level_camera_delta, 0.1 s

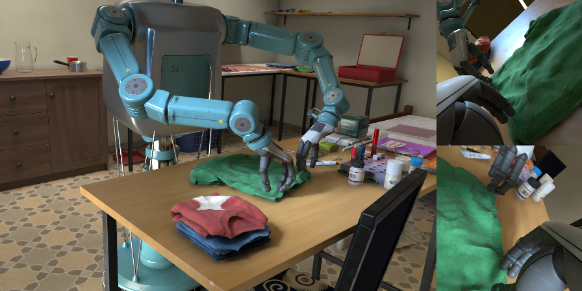R 170 408 1032, 0 100 0, 96 0 28, 19, tips 15 30 124, 21 64 126, 4 64 125. L 291 400 1196, -5 100 -5, 65 7 75, 51, tips 15 -14 124, 21 -80 125, 4 -80 125. Base. Camera 440, 1 28 96, 100 -4 0

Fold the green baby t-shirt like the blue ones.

R500509500t500500500i500500499m500500500 L500513500500500500501t500500500i500500500m500500500
